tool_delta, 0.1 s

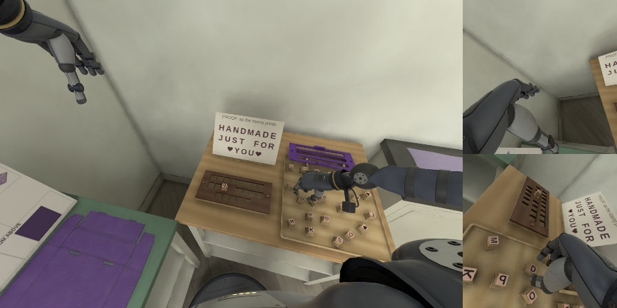R 269 608 304, 0 100 0, -87 0 49, 15, tips 15 26 125, 16 69 125, 6 43 74, -10 40 66, -22 39 60. L -300 190 357, 0 100 0, 21 0 -98, 96, tips 15 12 123, 21 -106 124, 4 -106 125, -13 -107 122, -28 -104 102. Base. Camera 665, 0 77 64, 100 0 0

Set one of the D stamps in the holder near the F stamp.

R500501509500500500496t500504499i500498500m500500500r500500499l500500500 L500500500 B500500500
